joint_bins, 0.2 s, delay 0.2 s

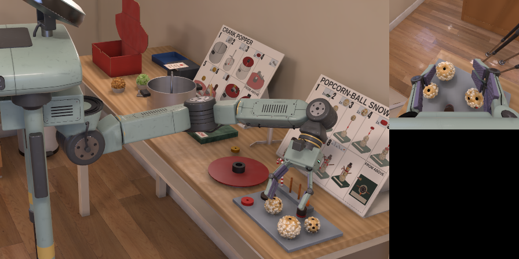R joints -10 94 77 61 50 102 82, 701 -321 107, -54 -40 -74, -60 80 1, 79. Torso joints 618. Base. Camera 25 -1491 914, 30 85 -42, 95 -32 4

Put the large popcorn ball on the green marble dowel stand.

129 128 128 125 128 128 129 168 128 128 128 128
